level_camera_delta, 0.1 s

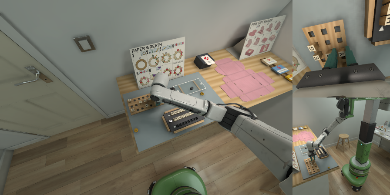R 73 615 306, 1 100 0, 34 0 -94, 28. Base. Head -20 61. Camera 670, 0 87 49, 100 0 0

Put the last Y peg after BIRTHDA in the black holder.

R500500500500500500482 E501500
